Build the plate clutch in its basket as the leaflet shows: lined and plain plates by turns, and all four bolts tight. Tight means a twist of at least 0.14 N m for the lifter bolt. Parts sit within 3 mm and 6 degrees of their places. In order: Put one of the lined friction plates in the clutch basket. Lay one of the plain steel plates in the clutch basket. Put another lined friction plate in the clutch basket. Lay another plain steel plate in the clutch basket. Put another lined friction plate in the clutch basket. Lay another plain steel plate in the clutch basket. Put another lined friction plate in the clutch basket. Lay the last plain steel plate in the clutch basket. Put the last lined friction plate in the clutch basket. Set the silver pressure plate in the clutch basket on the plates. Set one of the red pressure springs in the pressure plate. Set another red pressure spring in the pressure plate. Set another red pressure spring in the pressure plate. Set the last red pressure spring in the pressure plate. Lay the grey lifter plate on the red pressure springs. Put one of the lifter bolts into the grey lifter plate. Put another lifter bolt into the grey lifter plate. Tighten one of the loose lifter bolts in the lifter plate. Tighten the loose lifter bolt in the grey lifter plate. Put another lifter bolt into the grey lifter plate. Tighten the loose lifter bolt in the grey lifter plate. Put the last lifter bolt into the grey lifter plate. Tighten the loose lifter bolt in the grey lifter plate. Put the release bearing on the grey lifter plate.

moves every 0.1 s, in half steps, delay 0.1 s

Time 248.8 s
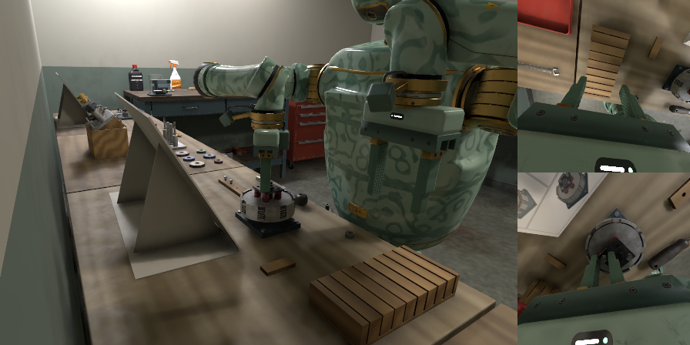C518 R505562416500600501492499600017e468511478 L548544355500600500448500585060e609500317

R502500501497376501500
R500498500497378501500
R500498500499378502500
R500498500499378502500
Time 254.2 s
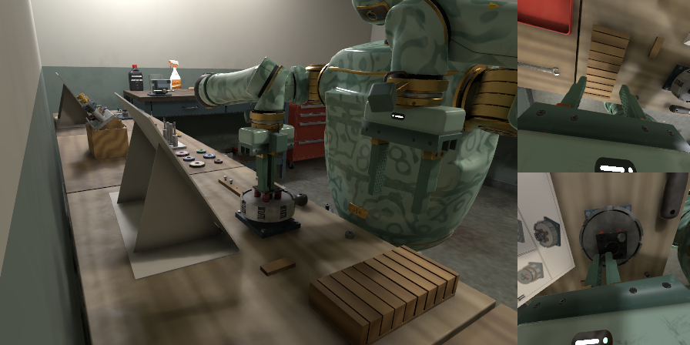C518 R505562416500600500579500561009e468518478 L548544355500600500448500585060e609500317

hold
R499500502500500500500
hold
hold
hold
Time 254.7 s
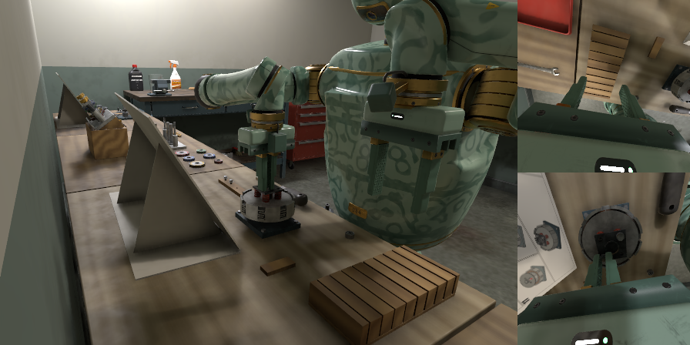C518 R505562416501600500581499558009e468518478 L548544355500600500448500586060e609500317

R500500500500500500500
hold
hold
hold
R500500500500500500500
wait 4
R499500502500492500510
R498500503499482502508
R499500502501456503500
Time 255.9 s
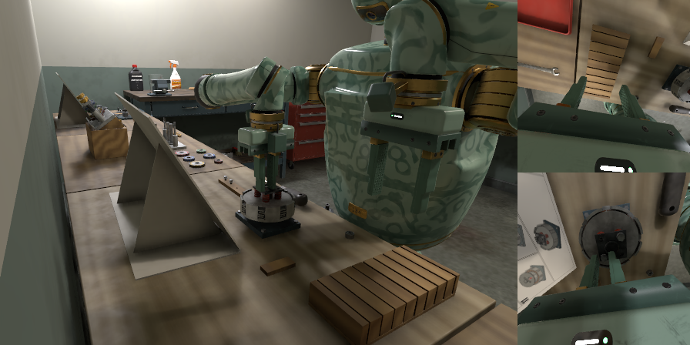C518 R505562416501600500579500561018e468518478 L548544355500600500448500585060e609500317

R500498500499430502500
R500498500499404502500
R501498503499388502500
R502498501499380502500
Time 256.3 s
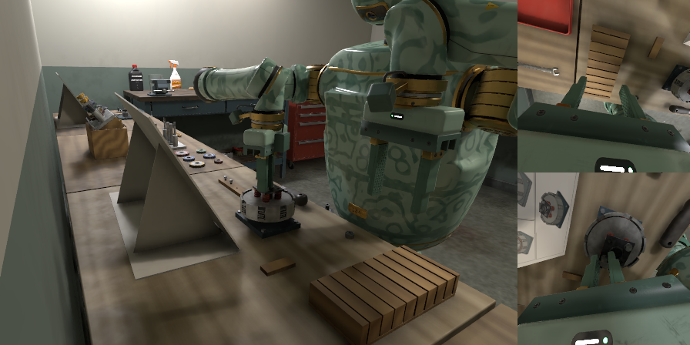C518 R505563416500600500535500594017e468514478 L548544355500600500448500585060e609500317

R502498501500378500500
R500498500500378500500
R500498500499378502500
R502498501499378502500
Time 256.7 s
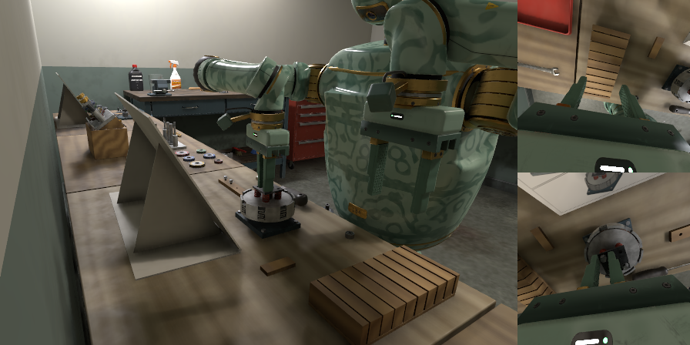C518 R505563416500600500450500586017e468507478 L548544355500600500448500585060e609500317

R502498501499378502500
R500498500499378502500
R500498500499376502500
R502500501500378500500
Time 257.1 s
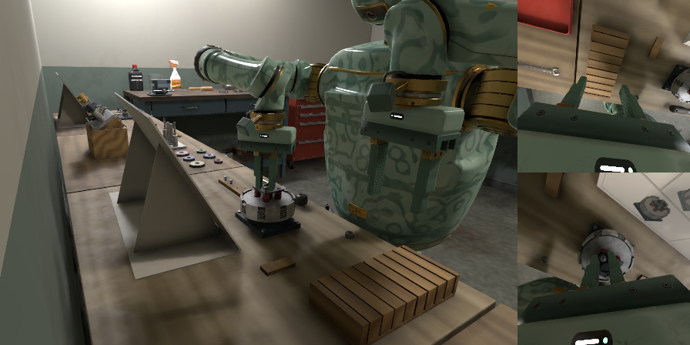C518 R505562416499600500401499515017e469501478 L548544355500600500448500585060e609500317

R502500501500378500500
R500498500499378502500
R502498501499376502500
R502498501500378500500
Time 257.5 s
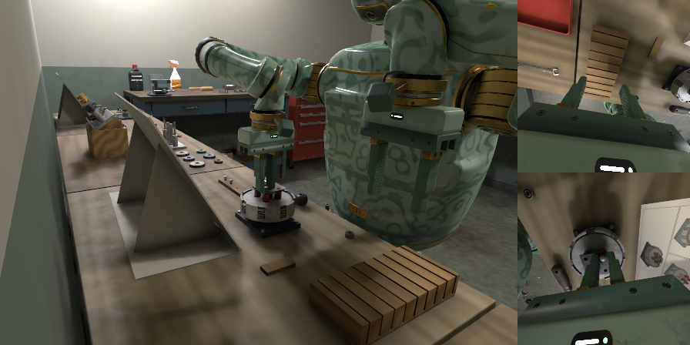C518 R505562416499600500426500433017e470496478 L548544355500600500448500585060e609500317

R502500501500378500500
R500498500499378502500
R500498500499378502500
R500498500499376502500
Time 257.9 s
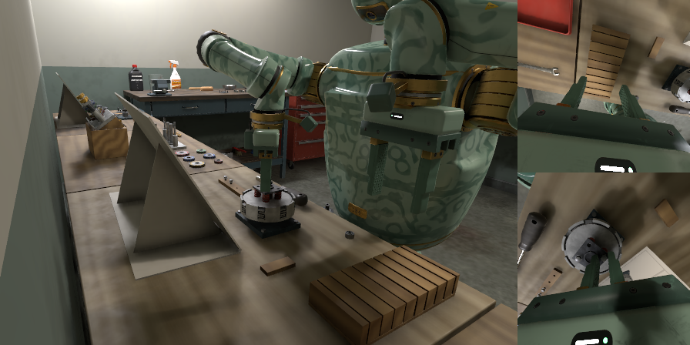C518 R505562416500600500505500400017e471492478 L548544355500600500448500585060e609500317

R502500501500376500500
R502498501500378500500
R500498500499386502500
R499500502499428502500
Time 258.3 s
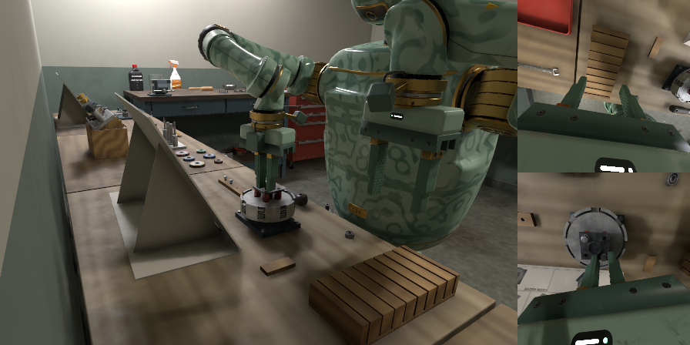C518 R505562416500600500580500440017e472488477 L548544355500600500448500585060e609500317

R502500501500472500500
R502498501500496500500
hold
hold
hold
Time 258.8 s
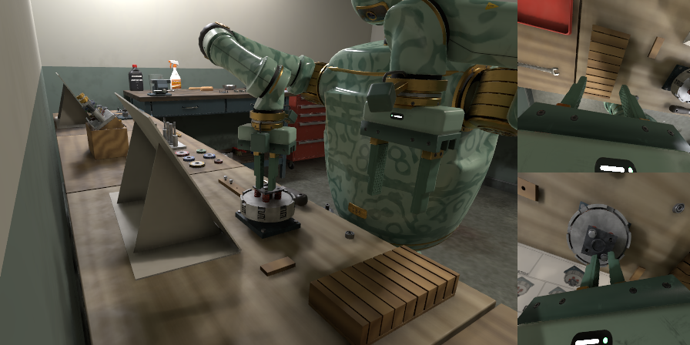C518 R505562416500600500592500460017e472487477 L548544355500600500448500585060e609500317

R500500500500506500483
R500500500500516500500
R502500501500540500500
R499500502501568498500
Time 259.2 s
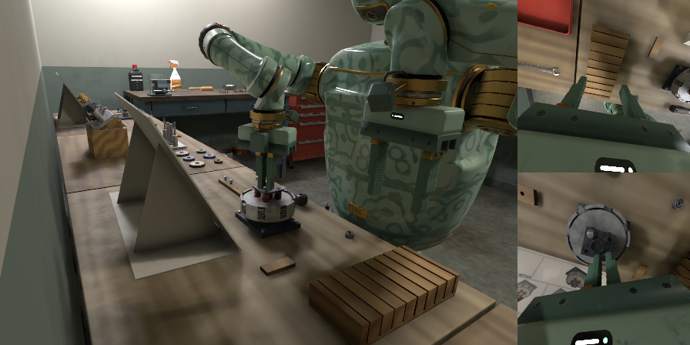C518 R505562416500600500588500452009e472488477 L548544355500600500448500585060e609500317

R499500502501594498500
R499500502501614498500
R499500502501622498500
R499500502501624498500
